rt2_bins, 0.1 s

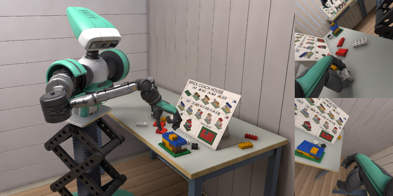R 519 -150 961, 0 1 -100, 79 61 1, 44, tips 15 17 124, 24 77 125, 6 77 125, -10 40 66, -22 39 60. L 228 398 789, -1 0 -100, -68 73 0, 26, tips 15 -25 125, 24 -66 126, 7 -66 125, -10 -41 64, -21 -39 58. Base. Camera 894 -1172 1426, -40 87 -30, 91 41 -1

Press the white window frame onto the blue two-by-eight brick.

0 128 128 128 128 128 128 137 128 128 128 128 128 128 128 128 128 128 128 128 128 128 128 128 128 128 128 128 128 227 128 126 127 128 129 127 128 129 127 128 128 127 129 128 127 128 128 128
